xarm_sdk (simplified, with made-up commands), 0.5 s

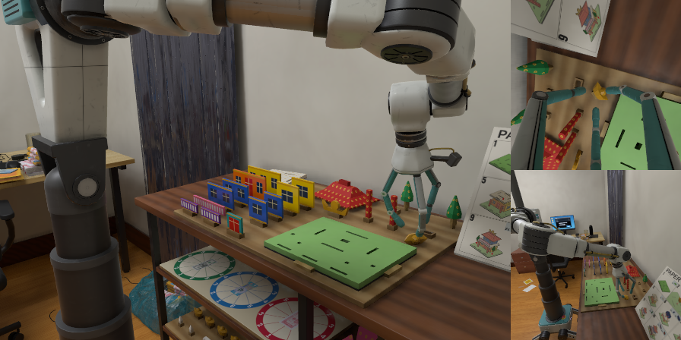R 618 -346 59, 24 2 -97, -94 27 -22, 46, tips 0 -29 200, 25 15 200, -25 15 200. Base. Camera -210 -776 432, 62 74 -26, 76 -65 -4
arm.set_servo_cartesian([617.7, -346.0, 58.7, -167.2, 4.6, -104.9])
arm.set_gripper_position(223)
arm.move_thumb(0.0, -29.4, 199.6)
arm.move_index(25.3, 14.7, 199.7)
arm.move_middle(-25.4, 14.6, 199.8)
base.move(0.0, 0.0, 0.0)

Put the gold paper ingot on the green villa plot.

arm.set_servo_cartesian([617.5, -346.5, 31.3, -167.0, 4.5, -104.9])
arm.set_gripper_position(224)
arm.move_thumb(0.0, -29.2, 199.8)
arm.move_index(25.8, 15.2, 199.9)
arm.move_middle(-25.6, 14.8, 199.9)
